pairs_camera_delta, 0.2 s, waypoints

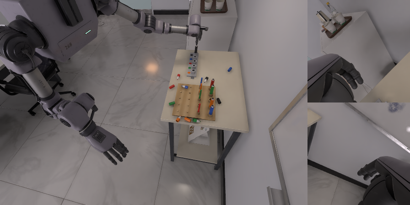R -170 191 700, 10 63 77, 88 31 -36, 96, tips 15 -12 123, 26 105 124, 5 106 125, -16 106 122, -40 102 103. L 348 -487 1295, 9 63 77, -40 73 -56, 44, tips 15 -14 124, 23 -74 125, 5 -73 125, -11 -40 66, -27 -37 60. Base. Camera 849, -10 -63 -77

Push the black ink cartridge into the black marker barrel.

R: position x=-1 y=+1 z=+0 rotation rx=-0.1 ry=+0.4 rz=+0.7 | L: position x=-4 y=-3 z=-3 rotation rx=+1.2 ry=-0.1 rz=-0.5 grip=-3 thumb thumb_x=+2 thumb_y=+0 thumb_z=+1 index index_x=+0 index_y=+4 index_z=+0 middle middle_x=+0 middle_y=+4 middle_z=+0 ring ring_x=+0 ring_y=+0 ring_z=-1 little little_x=+0 little_y=+0 little_z=+0 | base forward=+0 left=+0 turn_left=+0.0
